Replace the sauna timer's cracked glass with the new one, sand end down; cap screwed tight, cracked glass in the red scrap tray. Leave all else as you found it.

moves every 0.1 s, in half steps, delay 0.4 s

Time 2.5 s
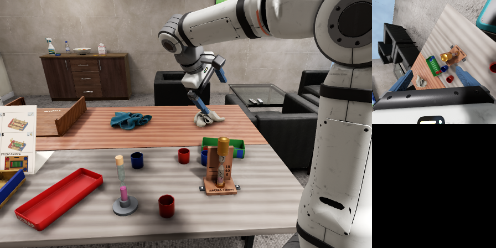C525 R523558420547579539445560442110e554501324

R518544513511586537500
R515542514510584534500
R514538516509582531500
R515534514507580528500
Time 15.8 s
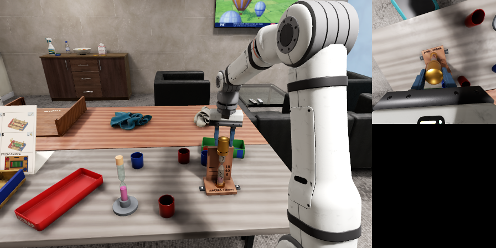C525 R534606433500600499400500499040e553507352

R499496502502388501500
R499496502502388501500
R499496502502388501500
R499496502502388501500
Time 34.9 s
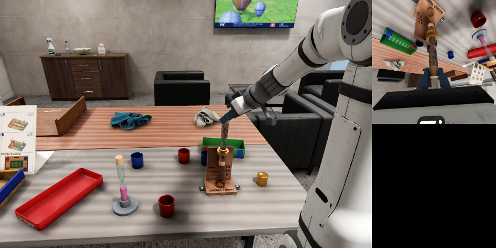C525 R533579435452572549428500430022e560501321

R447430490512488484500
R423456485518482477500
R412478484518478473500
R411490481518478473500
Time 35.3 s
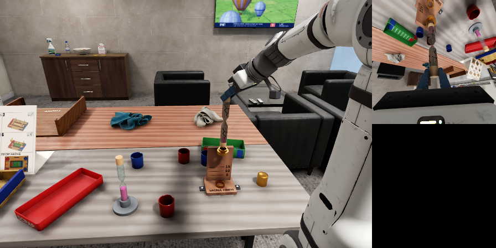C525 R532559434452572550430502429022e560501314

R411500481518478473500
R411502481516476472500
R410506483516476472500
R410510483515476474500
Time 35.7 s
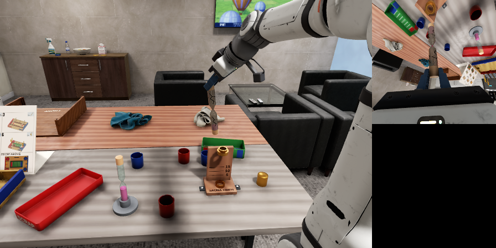C525 R516551431458574552442522422022e561501309

R411512481513476473500
R411516481514476471500
R410520483514476471500
R409524480514476471500
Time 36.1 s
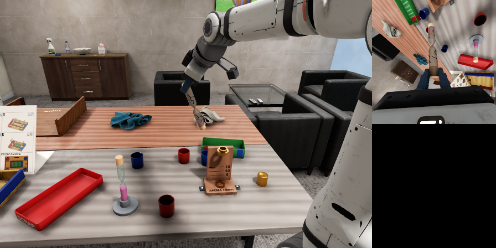C525 R497552427465576555462543418022e563501312

R411526481511476472500
R411532481511476472500
R410536483511476472500
R409540482512476470500
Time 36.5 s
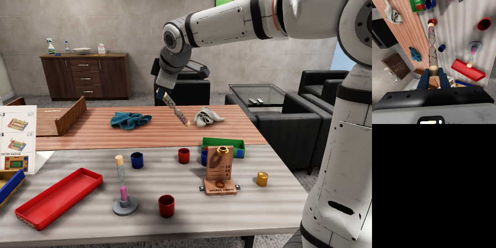C525 R478556423471577557488556418022e559501319

R409544482510476469500
R409548480510476471500
R411552481510476471500
R411556481510476469500
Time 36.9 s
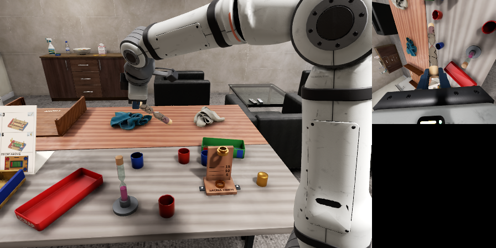C525 R458563419477577560515563424022e548502328

R410562483510476469500
R410566483510478471500
R415568483508478470500
R415570483508478470500
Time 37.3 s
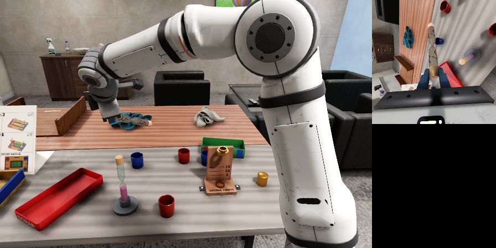C525 R439573414484577562542562434022e531506334

R417574484507478472500
R419578483507480472500
R423578485507480472500
R421580484507480472500
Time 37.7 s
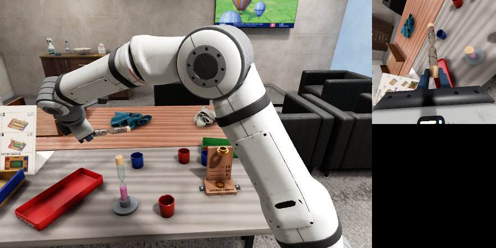C525 R421588410491575565565554447022e512515339

R423580485507480472500
R426582484505482471500
R429584485504484473500
R435588486503484475500
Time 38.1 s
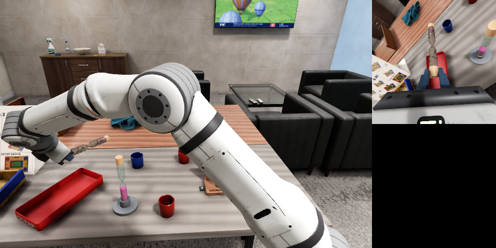C525 R403604407496573568582541460022e493530341

R449594491503488481500
R463592493502492487500
R481572497
R494546499501498498500
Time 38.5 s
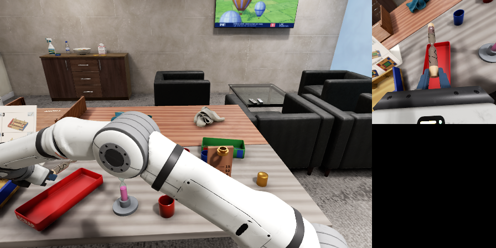C525 R388622403503571570593523473022e475552341

R501518498
hold
hold
hold
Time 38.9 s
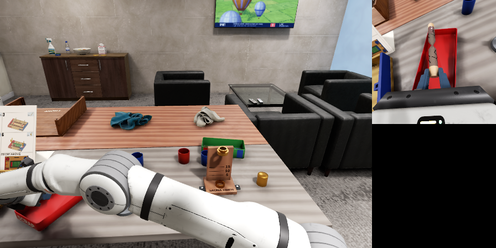C525 R381640402505570571596515477022e466573341

hold
R500510500
R500522500
R500536500
R499542497
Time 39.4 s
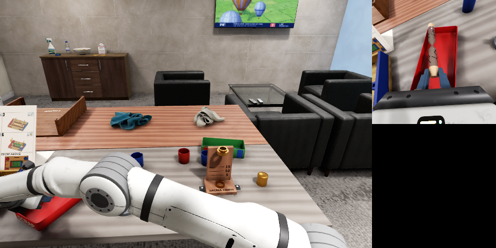C525 R381641402505570571596515478022e466574341

R499536497
R499526497
R500516500
R500512500
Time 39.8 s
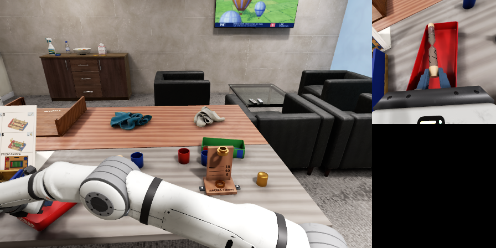C525 R382647402505570571596515478022e465576341

hold
hold
hold
R500502500
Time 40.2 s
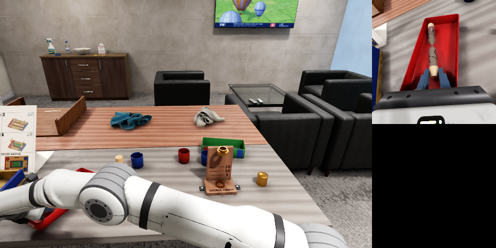C525 R381652402505570571596516478022e464580341

R500506500
hold
hold
R501500498
R501498498500500500512
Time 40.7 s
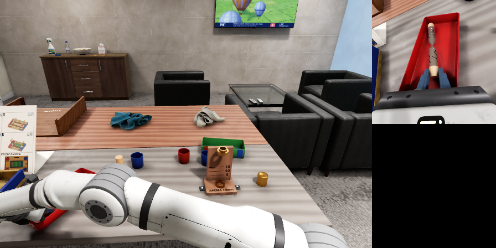C525 R381653402505570571596516478022e464581341

hold
hold
hold
hold
hold
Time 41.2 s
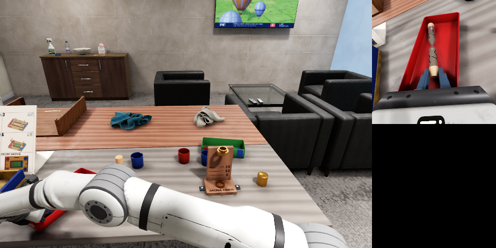C525 R381653401505570571596515478022e464581341

R502498501
R502486501
R500468500
R502436501499500502500
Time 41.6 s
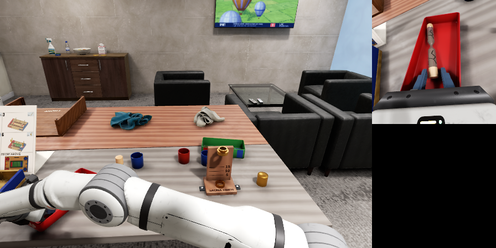C525 R381653401505570571596516478034e464580341

R504412500499500506523
R517406502497502514500
R528412502496502522500
R538418503494502530500
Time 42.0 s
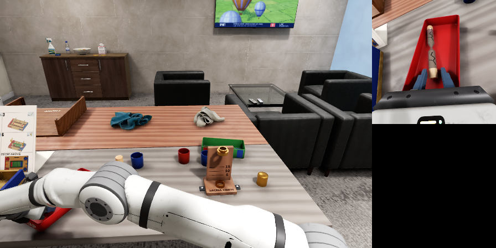C525 R382650402505570571596515478034e465578341

R545424504492504534500
R546432502488506534500
R546436502485508535500
R550438502483508534500
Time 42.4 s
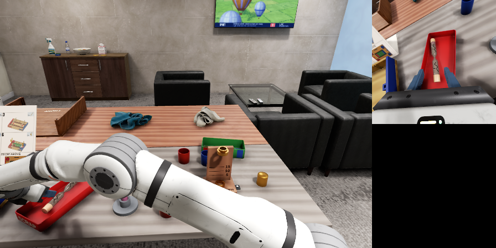C525 R384632402499571570594524477056e471559340

R550440502482510533500
R549444504481510531500
R547448503479512530500
R550452502479514530500
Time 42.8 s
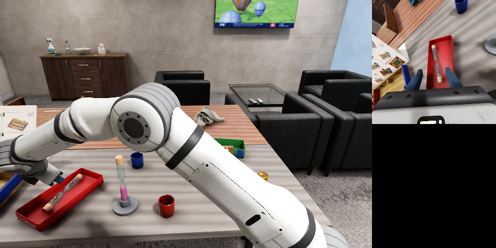C525 R394617403482574565584546471057e487536341

R550456502478514527500
R548462501476514526500
R548464501477516524500
R550468502475518523500
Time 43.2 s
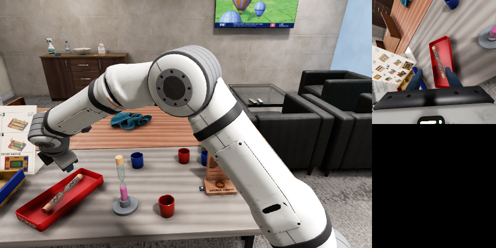C525 R404605403469577556569559457057e503522340

R550474502475518523500
R549478504474518521500
R548482501474518521500
R548486501475520519500
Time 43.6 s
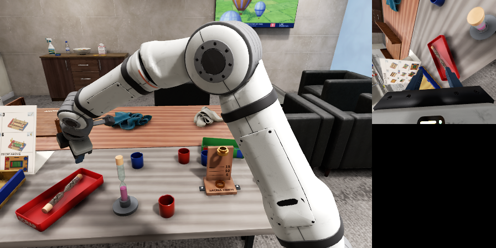C525 R415596404459578547551562440057e516513339

R548490501473522518500
R547494503473522518500
R547498503473522518500
R546502502474522516500
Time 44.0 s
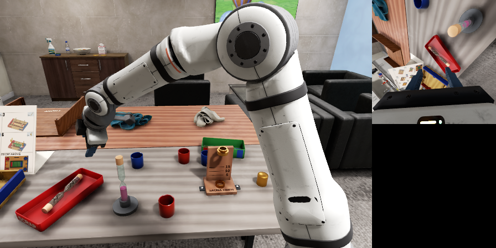C525 R425591404452579538531556423057e528508338

R546504502472522515500
R546510502473522514500
R545512504473524514500
R543514503473524514500
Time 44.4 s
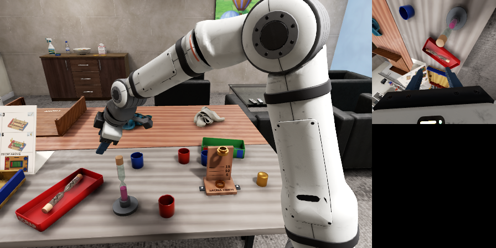C525 R436590405447579531511542410057e536505336

R541518502473524514500
R538520503473522514500
R530522506477520511500
R513524506486512506500
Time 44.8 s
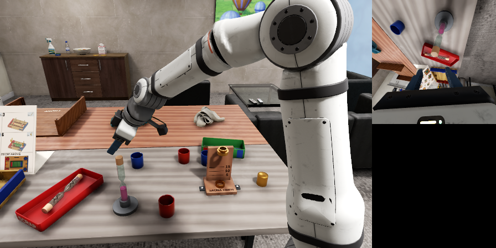C525 R445591406443578525491524403057e541504335

R498524504492506503500
R492516503
hold
hold
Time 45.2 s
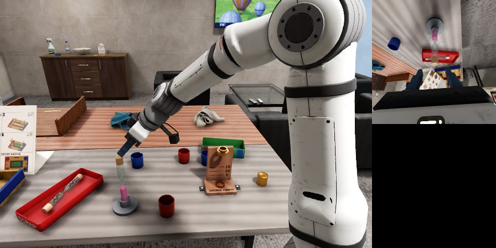C525 R453595407439577520474504404057e544503336

R500500500
hold
hold
hold
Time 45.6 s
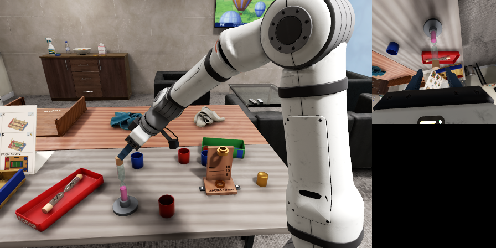C525 R453599407438577519471500404057e542504338

R492510498500500500483
R480522499
R472532502
R471536506
R475532506
R479524506
R489512504
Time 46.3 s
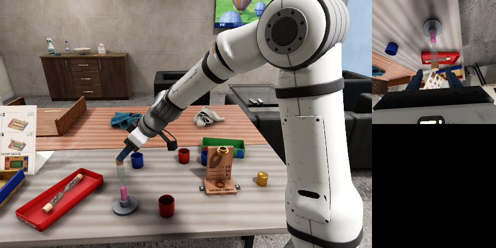C525 R451601407438577519471500404056e540505339

hold
R500498500
R500498500500500500480
hold
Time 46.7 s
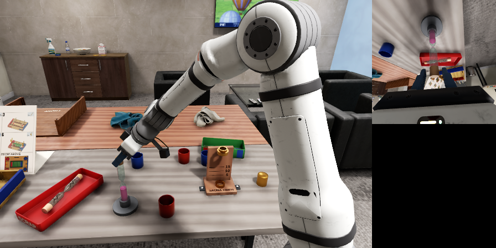C525 R445608408439577519471500404040e535507344

hold
hold
hold
hold
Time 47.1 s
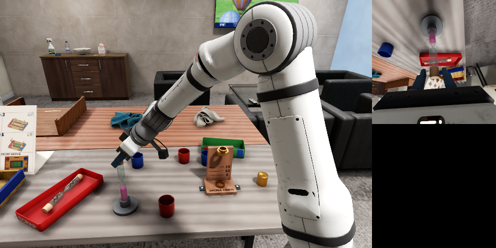C525 R445608409439577519471500404040e534508344

hold
R500500500500500500497
R500500500500500500497
R500500500500500500497
R500500500500500500497
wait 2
R500484500
R501466498
R503440499
R510424503
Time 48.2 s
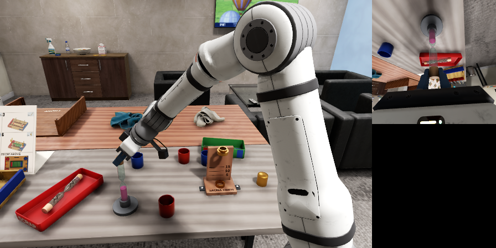C525 R445608409439577519471500404023e534508344

R533414510
R559414516
R577418520
R582426523500502500500
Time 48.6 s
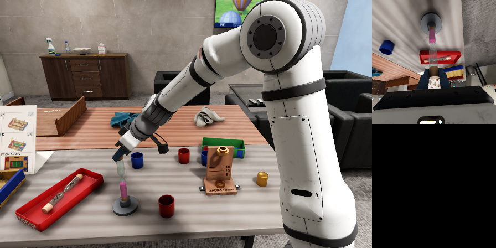C525 R445602408439577519471500404023e537506342

R586432524500504500500
R591436524500506500500
R594438526500510500500
R595442529500514500500
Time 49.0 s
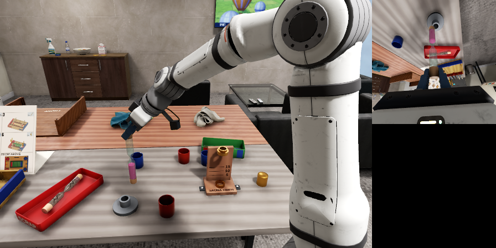C525 R456584412438577519471500404023e547503334

R597448530500518500500
R600454531501520498500
R605460531501526498500
R608466535500530500500
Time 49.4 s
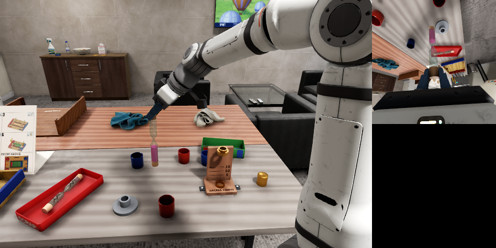C525 R475570417439576521467500406023e555501326

R608476535500534500500
R608484535500538500500
R602492532500540500500
R594500530501540498500
